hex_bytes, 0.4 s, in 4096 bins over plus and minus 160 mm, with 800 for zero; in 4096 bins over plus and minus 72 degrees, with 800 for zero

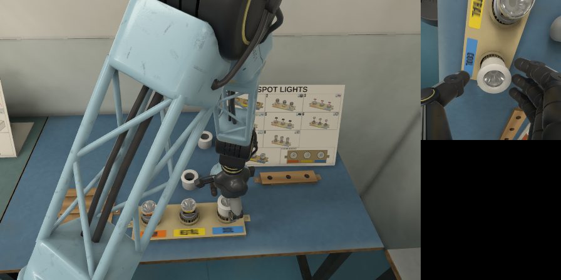R 71 784 488, 0 100 1, -25 -1 97, 73, tips 0 -49 176, 30 47 178, 0 47 178, -30 47 178. Base. Camera 873, 2 72 69, 100 -2 0

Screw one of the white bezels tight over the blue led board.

7D481C8028078122A784F800800800800800800800800800800800800800800800
